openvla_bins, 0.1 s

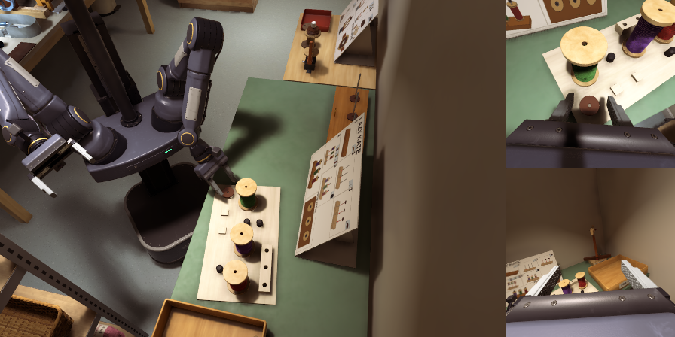R -457 17 877, 78 52 -35, -62 70 -35, 110. L -94 59 1233, 52 76 38, -64 64 -42, 60. Camera 1089, -6 -59 -81

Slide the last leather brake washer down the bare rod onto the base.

128 128 128 128 128 128 255 128 130 131 128 128 128 139
